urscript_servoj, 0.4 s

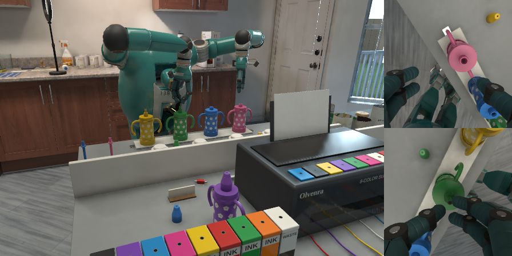R joints 108 46 -77 125 -76 86 85, 300 -47 197, -4 -6 -100, -96 -29 6, 5, tips 0 -12 145, 12 13 147, -12 8 145. L joints 82 88 -55 131 -76 92 16, 342 267 223, 1 0 -100, 67 -74 1, 75, tips 0 47 145, 12 -46 147, -12 -45 147. Torso joints 470. Base. Camera 1288 -659 491, -78 53 -35, 56 83 0
servoj([1.8810, 0.7980, -1.3385, 2.1843, -1.3241, 1.5040, 1.4800]) # right
rq_move(245) # right
set_thumb([0.000, -0.012, 0.145]) # right
set_index([0.012, 0.013, 0.147]) # right
set_middle([-0.012, 0.008, 0.145]) # right
servoj([1.4357, 1.5369, -0.9514, 2.2853, -1.3193, 1.6035, 0.2860]) # left
rq_move(103) # left
set_thumb([0.000, 0.047, 0.145]) # left
set_index([0.012, -0.046, 0.147]) # left
set_middle([-0.012, -0.045, 0.147]) # left
set_torso([0.470])
set_base([0.000, 0.000, 0.0000])

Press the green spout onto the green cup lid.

servoj([1.7754, 0.9776, -1.3488, 2.1343, -1.4279, 1.4820, 1.1155]) # right
rq_move(183) # right
set_thumb([0.000, -0.027, 0.145]) # right
set_index([0.012, 0.026, 0.147]) # right
set_middle([-0.012, 0.025, 0.146]) # right
servoj([1.4380, 1.5413, -0.9485, 2.2874, -1.3164, 1.6037, 0.2854]) # left
rq_move(102) # left
set_torso([0.469])
